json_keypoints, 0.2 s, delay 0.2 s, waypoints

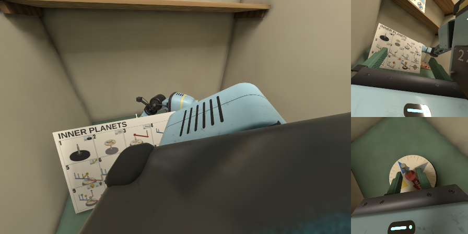R 449 -630 67, 67 2 -74, 5 -100 2, 40. L 290 -2 180, 15 -94 29, -98 -10 18, 110. Base. Head -80 37. Camera 119 -86 551, 14 -79 -60, -98 -18 0
{"right": {"points": [368.8, -632.7, 156.2, 447.5, -600.6, 66.4, 450.2, -660.2, 67.3]}, "left": {"points": [271.2, 111.6, 145.3, 226.0, -8.5, 191.8, 353.3, 5.2, 168.9]}, "base": [0.0, 0.0, 0.000], "head": [-1.390, 0.637]}

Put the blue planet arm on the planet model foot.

{"right": {"points": [364.2, -634.3, 166.5, 442.5, -598.6, 76.7, 445.4, -664.0, 77.0]}, "left": {"points": [270.7, 110.8, 145.1, 225.5, -9.3, 191.6, 352.7, 4.3, 168.8]}, "base": [-0.2, -0.1, 0.000]}
